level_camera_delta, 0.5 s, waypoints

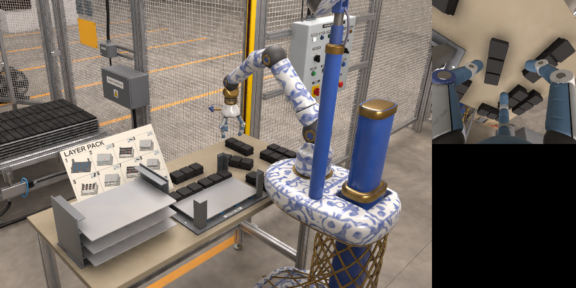R 78 833 1900, 0 100 0, 64 0 77, 78, tips 0 -47 146, 41 24 146, -40 23 146. Base. Camera 1773, 1 43 90, 100 -1 0

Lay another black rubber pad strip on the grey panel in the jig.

R557523617501513500501t500500500i500500500m500500500
